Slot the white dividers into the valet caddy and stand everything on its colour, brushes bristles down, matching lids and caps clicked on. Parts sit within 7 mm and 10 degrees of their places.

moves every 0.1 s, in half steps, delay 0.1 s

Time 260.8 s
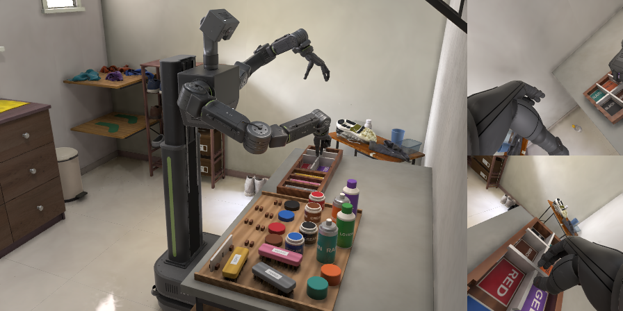C522 R592663669500600500540500592019t513525605i520554605m506560609r492534556l482533550e521625607 L596597734500600500408500539081t513510603i518411604m503410605r489410602l476412586e540580806

R492522502
R496528500
R497528499
R497526499
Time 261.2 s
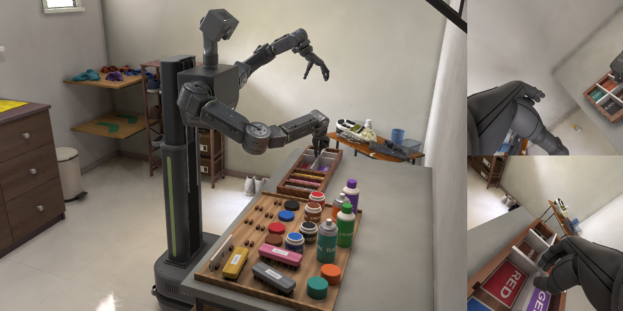C522 R590665669500600500540500592016t513525605i520554605m506554606r492534556l482533550e521626607 L596597735500600500408500539081t513510603i518411604m503410605r489410602l476412586e540580806

R497524499
R497528499
hold
Rt501501500
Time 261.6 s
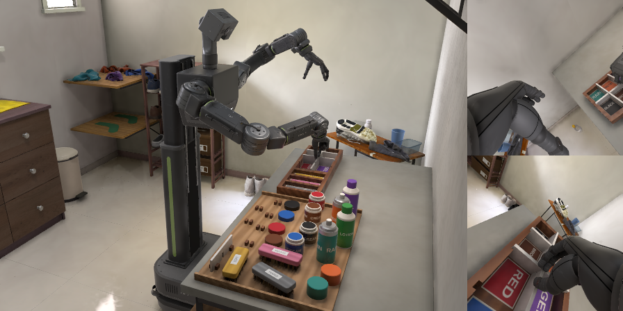C522 R590667669501600500540499592016t512524605i519553605m506553605r492534556l482533550e521627607 L595597735500600500408500539081t513510603i518411604m503410605r489410602l476412586e540580806

Rm499501500
Ri501501501
hold
R498524496
R498512496t501502500i501502501m500501501
R497492495i501503501
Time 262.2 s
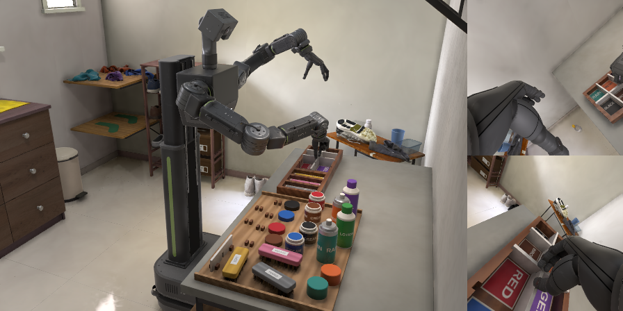C522 R590667669501600500540499592016t512524604i520552605m505553605r492534556l482533550e521627608 L595597735500600500408500539081t513510603i518411604m503410605r489410602l476412586e540580806

R492466488t502502500i501504501m501501500
R484442476
R471432456t500499500i500501500
R458442440500502500500i499499499e468474442
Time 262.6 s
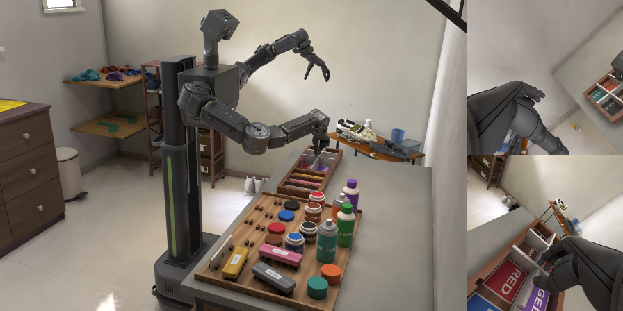C522 R589660666500600500540500592017t514526604i521556606m506554605r492534556l482533550e520624604 L596597735500600500408500539081t513510603i518411604m503410605r489410602l476412586e540580806

R452460426500514500500
R450476417500528500500
R441488404502538499500
R433496390502540499500
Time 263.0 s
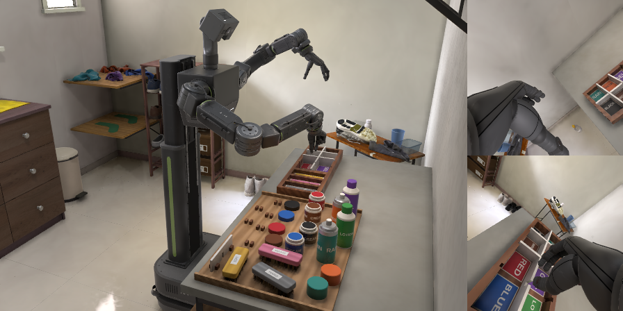C522 R581655654501600500550499586017t513525604i520555605m506554605r492534556l482533550e510622592 L596597735500600500408500539081t513510603i518411604m503410605r489410602l476412586e540580806

R425498378503538501500
R422500373501536502500
R421500371501536502500
R421502371500534500500e372478439
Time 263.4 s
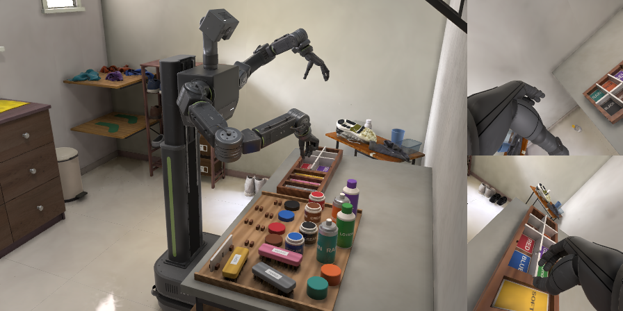C522 R571655637501600501566498576017t513524604i520555605m506554605r492534556l482533550e496622581 L595597734500600500408500539081t513510603i518411604m503410605r489410602l476412586e540580806

R421502371500534500500e371468448
R421502371500534500500
R421502371500536500500
R422500373500536500500
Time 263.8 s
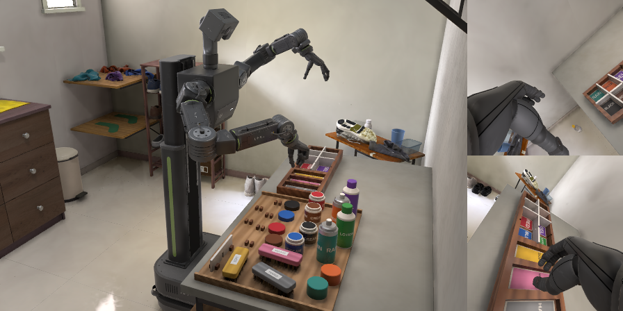C522 R558655613502600501580498559017t513524605i520555605m506554605r492534556l482533550e470616571 L595597734500600500408500539081t513510603i518411604m503410605r489410602l476412586e540580806

R422500373500534500500
R422500373500534500500
R422502373500534500500
R422500373500534500500
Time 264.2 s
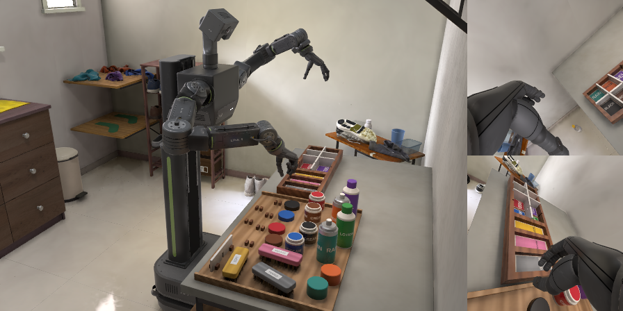C522 R547656595503600501589497545017t513524605i520555605m506554605r492534556l482533550e455611569 L595597734500600500408500539081t513510603i518411604m503410605r489410602l476412586e540580806

R422500373500534500500
R422500373500536500500
R422500373499536498500
R422500373499536498500
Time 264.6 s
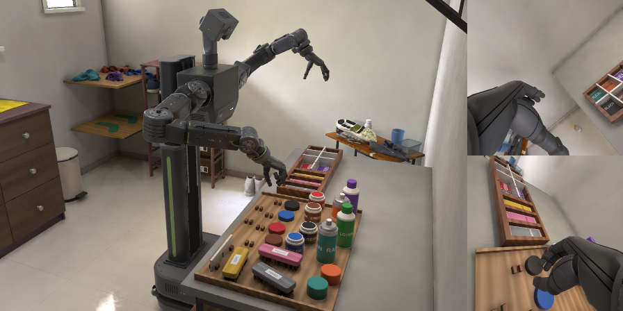C522 R533656572503600501597497524017t513524605i520555605m506554605r492534556l482533550e437599571 L595597734500600500408500539081t513510603i518411604m503410605r489410602l476412586e540580806

R422500373499534498500
R422500373500534500500
R422500373500534500500
R422500373500536500500e475484512
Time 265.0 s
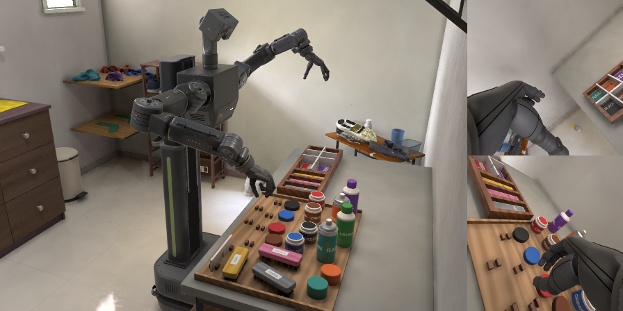C522 R521656552504600501600496506017t513524605i520555605m506554605r492534556l482533550e430593574 L595597734500600500408500539081t513510603i518411604m503410605r489410602l476412586e540580806

R422500373497536499500e480492509
R422500373497536499500
R422500373497536499500
R423502375500536500500
